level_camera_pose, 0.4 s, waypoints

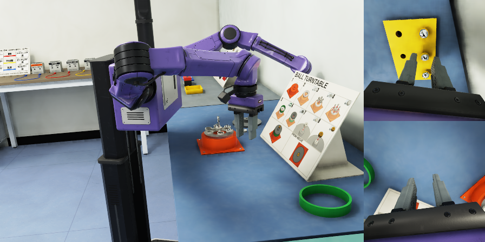R 170 373 1032, 0 100 0, -74 0 67, 34. L 499 477 1552, 0 100 0, 87 0 -49, 31. Base. Camera 1385, -2 30 96, 100 7 0
R543593508500600500426500567034 L625619638500600500587500451031 B500500500

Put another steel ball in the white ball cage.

L625624638500600500587500451031
